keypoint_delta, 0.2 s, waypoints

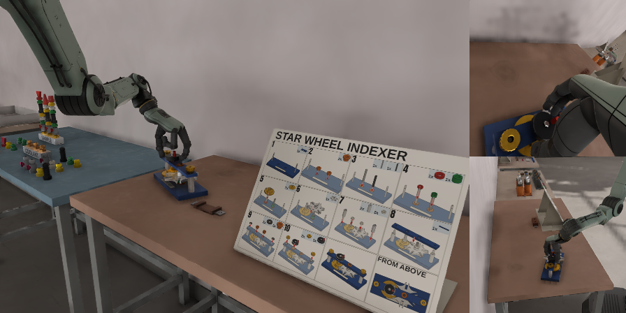R -219 337 1241, 0 100 0, 94 0 -34, 63, tips 20 15 149, 31 97 150, 8 97 150, -13 49 80. Base. Camera 442, 0 27 96, 100 1 0

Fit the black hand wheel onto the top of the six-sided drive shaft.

R501483499487499505512499497t500493500i500508500m500508500r500499499 B500500500
